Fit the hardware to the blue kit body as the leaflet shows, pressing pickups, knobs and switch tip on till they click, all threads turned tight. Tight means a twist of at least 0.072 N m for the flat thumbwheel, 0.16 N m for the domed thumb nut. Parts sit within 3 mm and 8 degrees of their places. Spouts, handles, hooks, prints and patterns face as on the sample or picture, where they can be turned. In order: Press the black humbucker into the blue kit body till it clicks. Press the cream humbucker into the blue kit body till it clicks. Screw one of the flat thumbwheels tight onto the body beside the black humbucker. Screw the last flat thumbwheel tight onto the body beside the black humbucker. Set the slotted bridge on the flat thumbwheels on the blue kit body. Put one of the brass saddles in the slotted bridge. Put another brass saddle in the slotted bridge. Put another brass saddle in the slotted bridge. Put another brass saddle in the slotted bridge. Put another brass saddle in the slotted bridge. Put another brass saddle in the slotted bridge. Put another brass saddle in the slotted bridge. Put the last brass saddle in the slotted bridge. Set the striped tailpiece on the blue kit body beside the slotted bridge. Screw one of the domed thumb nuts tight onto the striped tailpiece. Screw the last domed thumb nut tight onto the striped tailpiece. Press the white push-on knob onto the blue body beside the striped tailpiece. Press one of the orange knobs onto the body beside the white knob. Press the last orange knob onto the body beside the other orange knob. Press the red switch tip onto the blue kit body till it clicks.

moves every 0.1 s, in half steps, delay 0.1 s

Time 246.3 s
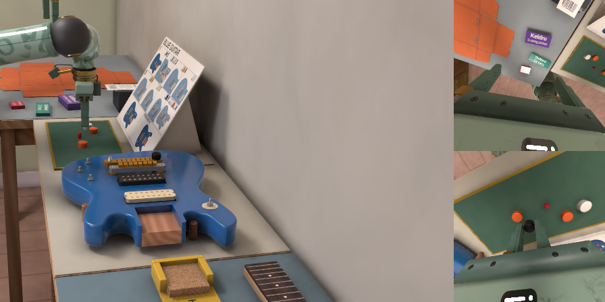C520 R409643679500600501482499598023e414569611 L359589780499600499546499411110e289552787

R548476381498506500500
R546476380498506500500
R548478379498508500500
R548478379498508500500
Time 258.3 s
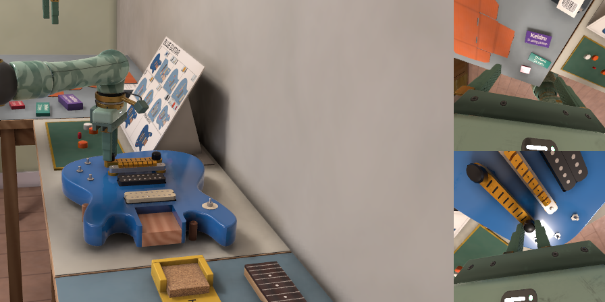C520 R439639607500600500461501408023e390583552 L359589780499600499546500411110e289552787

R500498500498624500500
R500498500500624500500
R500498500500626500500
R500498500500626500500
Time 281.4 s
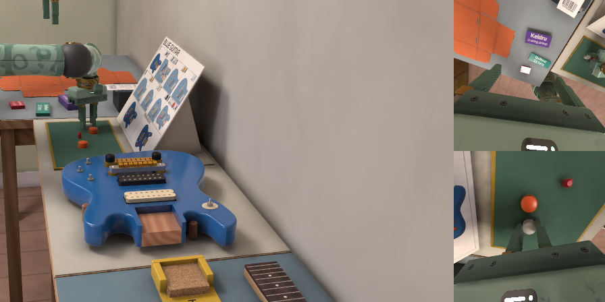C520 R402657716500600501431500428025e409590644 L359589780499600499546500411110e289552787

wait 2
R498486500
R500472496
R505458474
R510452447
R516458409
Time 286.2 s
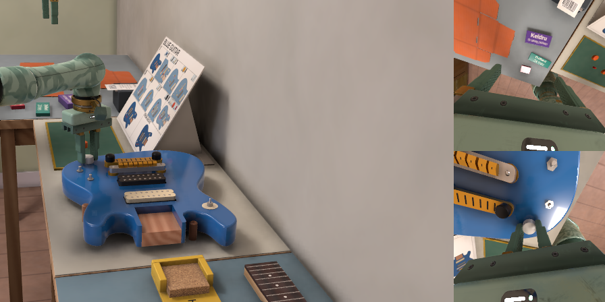C520 R425642609502600500431502427025e384585548 L358589780499600499546500411110e289552787

R498534500
R498534500
R498532500
R498518500
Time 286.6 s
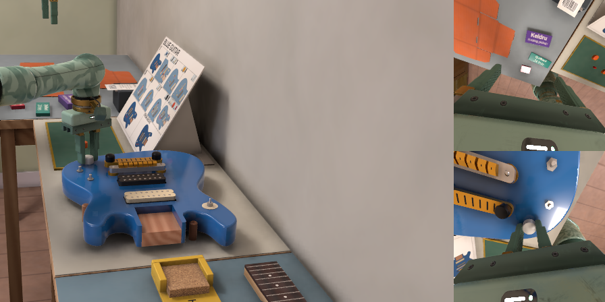C520 R425643609502600500431502428025e384586548 L358589780500600499546499411110e289552787

R498502500
R498496500
R500494502
hold
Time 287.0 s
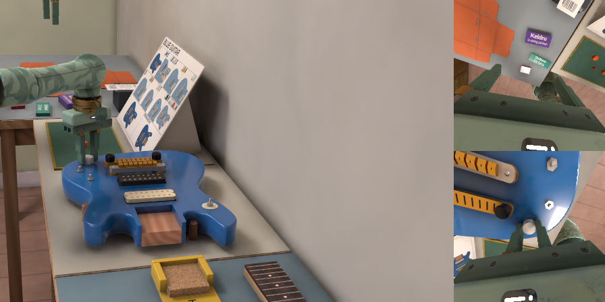C520 R425643609501600500431501427025e384586548 L359589780499600499546500411110e289552787

hold
hold
R500496502500500500510
R500498502
hold
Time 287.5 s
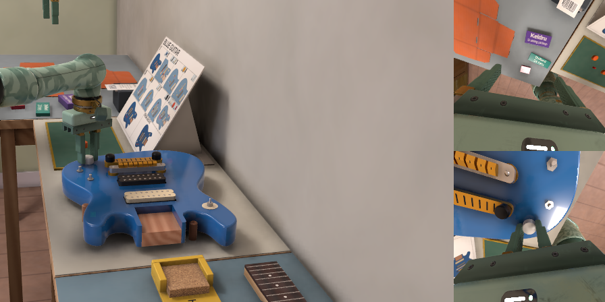C520 R425642609501600500431501428035e384586548 L359589780499600499546500411110e289552787

hold
R498500498
hold
hold
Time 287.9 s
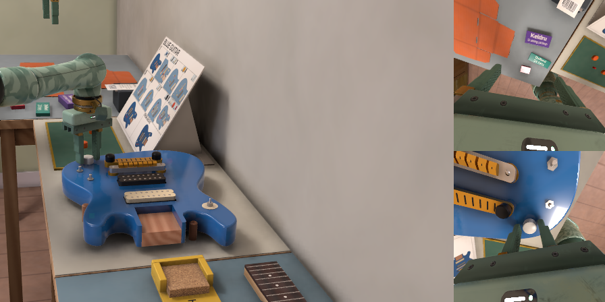C520 R425642609501600500431501428035e384586548 L359589780499600499546500411110e289552787

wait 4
R500500498
hold
hold
hold
R498484500
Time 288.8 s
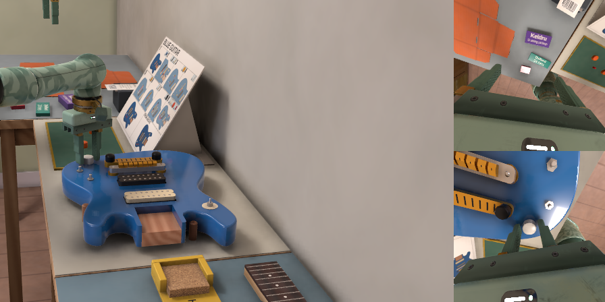C520 R425643608501600500431501428035e384586548 L359589780499600499546500411110e289552787

R498468504
R495460528
R492464555e537474528
R488478587e557464549
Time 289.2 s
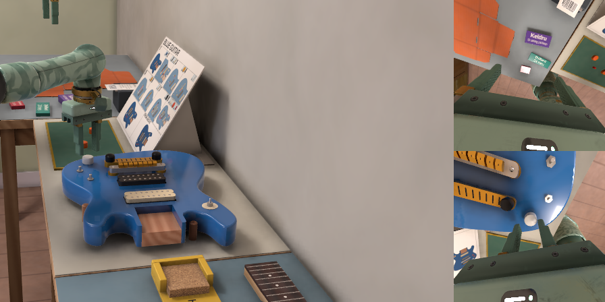C520 R424637612501600500431501428035e385585548 L359589780499600499546500411110e289552787

R484496607
R479508618
R480512621
R478512620
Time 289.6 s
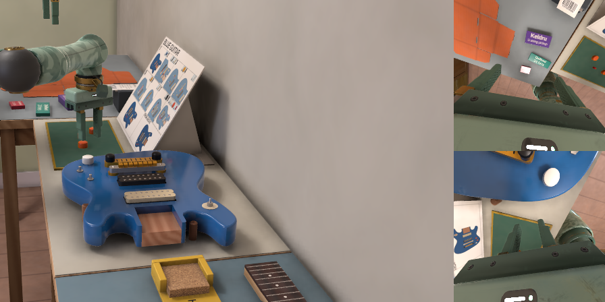C520 R421636634501600500431500427035e398578562 L359589780499600499546500411110e289552787

R480514621
R480514623
R480514623
R480514623e531500616
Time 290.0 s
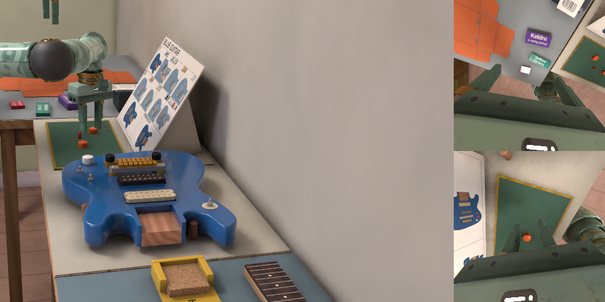C520 R416639662501600500431500427035e413577590 L359589780499600499546500411110e289552787

R480514623
R480512623
R480514623
R481518617
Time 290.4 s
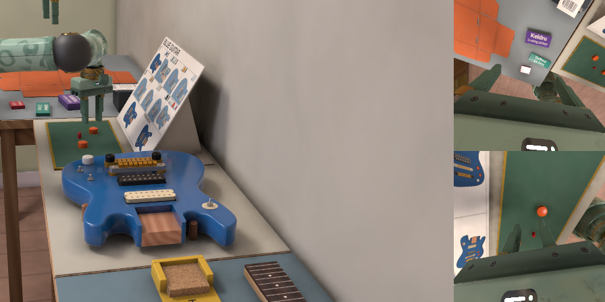C520 R412641684500600500431500427035e415577609 L359589780499600499546500411110e289552787

R482524607
R487532583
R492536555502502500500
R497532526
